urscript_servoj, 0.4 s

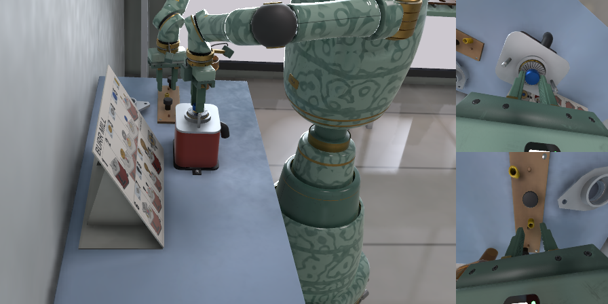R joints 83 52 -111 101 -125 72 -56, 431 -286 838, 0 0 -100, 100 1 0, 33. L joints 98 12 -112 94 114 -81 107, 431 18 936, -1 0 -100, -4 100 0, 28. Torso joints 368. Base. Camera 878 1327 1677, -32 -78 -54, -94 33 8
servoj([1.4497, 0.9066, -1.9419, 1.7593, -2.1864, 1.2609, -0.9842]) # right
rq_move(179) # right
servoj([1.7076, 0.2069, -1.9524, 1.6492, 1.9956, -1.4197, 1.8711]) # left
rq_move(190) # left
set_torso([0.368])
set_base([0.000, 0.000, 0.0000])

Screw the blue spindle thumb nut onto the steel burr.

servoj([1.4501, 0.9062, -1.9423, 1.7612, -2.1884, 1.2618, -0.9816]) # right
servoj([1.6129, 0.2411, -1.8342, 1.6640, 1.9471, -1.5539, 0.9652]) # left
rq_move(203) # left
set_base([0.000, 0.000, 0.0005])
